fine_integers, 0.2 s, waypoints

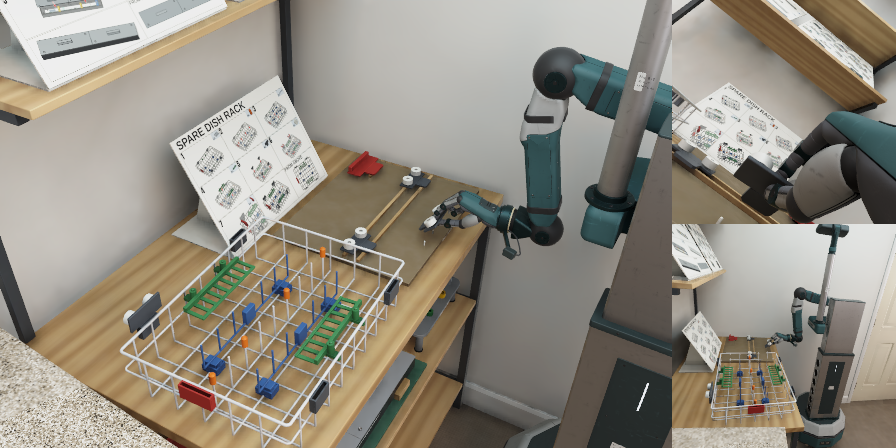R -29 521 80, -15 79 -59, -2 60 80, 0, tips 15 39 123, 16 54 124, 7 45 63. Base. Camera -1249 30 998, 69 43 -58, 54 -84 0
-2915,52123,8046,1356,-26951,-13466,0,1542,3928,12296,1643,5445,12397,671,4503,6297,0,0,0

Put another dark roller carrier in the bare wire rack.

-2905,52102,8270,1365,-26934,-13486,0,1647,4873,11996,1759,4688,12161,668,4542,6276,0,0,1
